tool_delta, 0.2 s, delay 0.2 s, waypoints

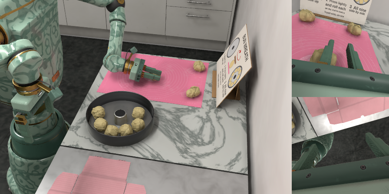R -288 657 677, 0 100 0, -26 0 -97, 110. L 53 918 1250, 96 21 -16, -17 0 -99, 30. Base. Camera 964, 0 64 77, 100 0 0

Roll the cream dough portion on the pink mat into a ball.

R499500499500500500500 L491436460500500499501 B500500500
